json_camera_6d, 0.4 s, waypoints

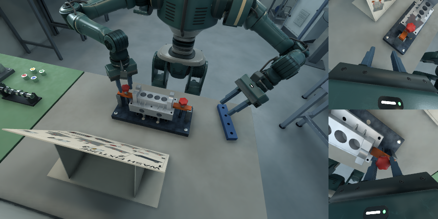R -170 -95 669, -6 63 78, -85 37 -37, 35. L 237 -10 577, -67 58 46, -24 -76 61, 46. Base. Camera 618, 6 -62 -78
{"right": {"position": [-0.170, -0.095, 0.669], "rotation": [0.517, 0.684, -0.514, -0.854, 0.371, -0.366], "gripper": 0.035}, "left": {"position": [0.237, -0.010, 0.577], "rotation": [-0.702, -0.297, -0.647, -0.238, -0.759, 0.606], "gripper": 0.046}, "base": [0.000, 0.000, 0.000]}

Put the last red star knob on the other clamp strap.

{"right": {"position": [-0.171, -0.091, 0.674], "rotation": [0.517, 0.685, -0.513, -0.854, 0.371, -0.365], "gripper": 0.000}, "left": {"position": [0.237, -0.010, 0.576], "rotation": [-0.702, -0.297, -0.647, -0.238, -0.759, 0.607], "gripper": 0.046}, "base": [0.000, 0.000, 0.000]}
